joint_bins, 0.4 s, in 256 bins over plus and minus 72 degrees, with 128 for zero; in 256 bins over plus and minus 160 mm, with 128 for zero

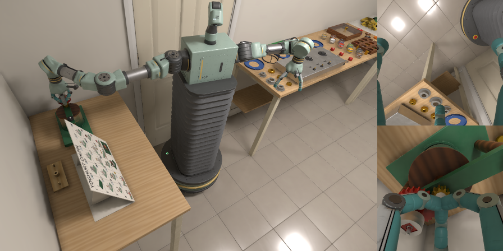R joints 79 72 88 58 58 122 58, -32 -803 192, 0 -1 -100, 64 -77 0, 0, tips 0 -4 131, 6 4 131, -5 5 131. L joints 132 97 -100 133 -137 155 -115, 241 444 285, 1 0 -100, 0 -100 0, 142, tips 0 82 147, 71 -41 147, -71 -41 147. Torso joints 430. Base. Camera 1095 -564 1113, -62 28 -73, 34 94 7

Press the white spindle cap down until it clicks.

132 129 118 128 125 137 123 37 128 127 129 128 128 128 128 128 128 128 128 128 128 128 128 128 255 128 128 128 128 128 128 128 128 128 128 128 128 128
